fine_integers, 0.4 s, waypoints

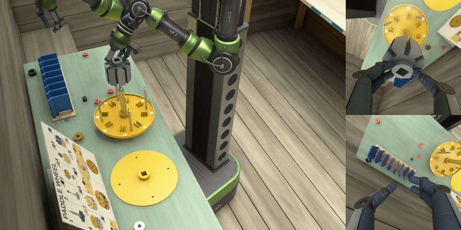R 446 -380 393, 1 0 -100, -34 94 0, 28, tips 0 -23 146, 12 22 147, -12 22 147. L 347 -71 351, 6 -32 -95, 98 20 0, 35, tips 0 25 145, 12 -26 146, -12 -27 147. Base. Camera 932 955 1230, -45 -54 -71, -76 65 -1
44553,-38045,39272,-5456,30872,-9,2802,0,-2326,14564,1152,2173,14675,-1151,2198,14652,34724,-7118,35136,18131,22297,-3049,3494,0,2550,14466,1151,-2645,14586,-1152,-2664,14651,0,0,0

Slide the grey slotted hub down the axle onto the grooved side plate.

44535,-38024,39289,-5457,30874,-19,2828,0,-2347,14589,1151,2207,14684,-1152,2169,14662,34984,-6370,21845,18328,22286,-3375,2004,0,343,13665,1152,-1003,14115,-1151,-570,13954,-1,1,1
